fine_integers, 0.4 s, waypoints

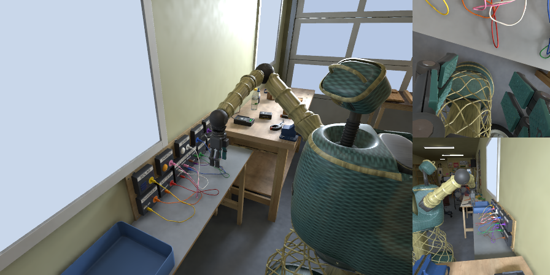R 562 -91 284, 0 0 -100, -20 -98 0, 70. Base. Camera 325 843 942, 27 -84 -48, -96 -29 -2
56239,-9106,28406,-31249,3122,-46,7024,0,0,0

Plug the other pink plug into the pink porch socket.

done
